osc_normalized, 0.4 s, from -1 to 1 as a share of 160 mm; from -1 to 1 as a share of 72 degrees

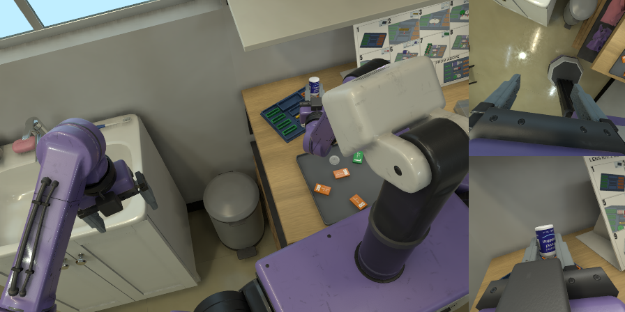R 661 -256 928, 89 -45 -3, -45 -89 0, 31. L 340 341 1205, 0 0 -100, 0 -100 0, 94. Base. Camera -71 197 1827, 56 -12 -82, -39 -91 -14

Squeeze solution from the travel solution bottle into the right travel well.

[0.000, 0.000, 0.000, 0.000, 0.000, 0.000, 0.98, 0.000, 0.000, 0.000, 0.000, 0.000, 0.000, -1.00, 0.000, 0.000, 0.000]
